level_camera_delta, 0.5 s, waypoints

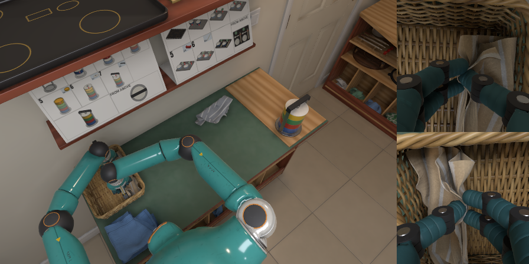R -360 1061 433, -11 98 18, -82 1 -58, 0, tips 0 -6 146, 12 8 147, -12 7 148. L -446 1061 557, -19 94 29, 81 -2 58, 0, tips 0 5 145, 12 -3 146, -12 -5 147. Base. Camera 1148, -2 83 56, 100 3 0

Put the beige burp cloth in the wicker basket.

R476525483495500497500t500532479i500476487m500472484 L475524484494500496500t500471480i500523486m500526485 B500500500
